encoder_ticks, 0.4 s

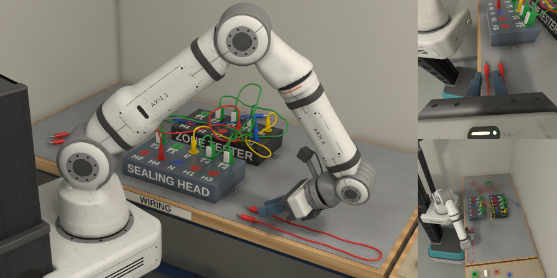R joints 52 43 104 21 87 14, 347 -236 46, -19 81 -55, 97 23 0, 23. Torso joints 481. Base. Camera -632 -1001 805, 65 63 -43, 70 -71 2
2637,2536,3234,2284,3041,2202,23,481,0,0,2048

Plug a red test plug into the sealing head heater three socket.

2626,2525,3275,2287,3005,2195,23,481,0,0,2048
